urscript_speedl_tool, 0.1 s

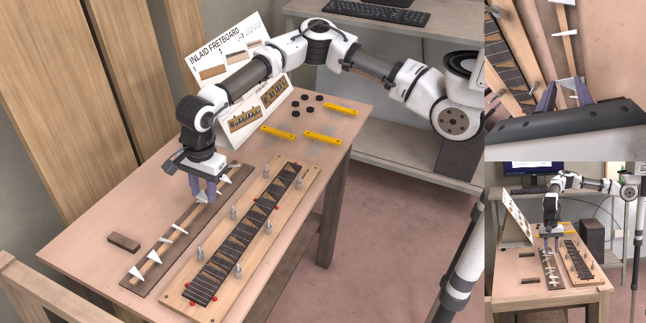R -105 682 744, 0 100 0, -87 -1 49, 35. Base. Camera 753, -1 62 79, 100 2 0

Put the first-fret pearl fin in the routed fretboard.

speedl(in_tool([-0.238, -0.124, -0.051, 0.00, 0.00, 0.00]), a=5)
rq_move(188)
set_base([0.000, 0.000, 0.00])
